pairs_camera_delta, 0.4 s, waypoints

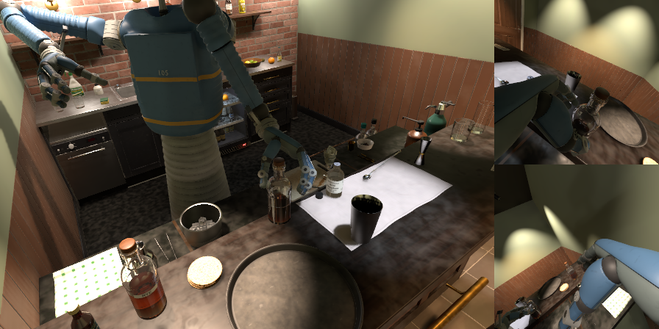R -590 -284 1066, 86 50 -1, -27 43 -86, 154, tips 26 -17 196, 37 167 199, 7 168 200, -22 168 194. L 120 67 1004, -19 94 -27, -95 -11 28, 102, tips 27 -13 198, 37 -139 200, 7 -143 199, -22 -142 194. Camera 1778, -6 -84 -54

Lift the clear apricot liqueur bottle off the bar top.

R: position x=+0 y=-1 z=+1 rotation rx=-0.1 ry=+0.0 rz=-0.1 | L: position x=-12 y=+30 z=-10 rotation rx=-0.3 ry=+0.0 rz=+0.1 grip=+4 thumb thumb_x=+0 thumb_y=+4 thumb_z=+0 index index_x=+0 index_y=-2 index_z=+0 middle middle_x=+0 middle_y=+2 middle_z=+0 ring ring_x=+0 ring_y=+0 ring_z=+0
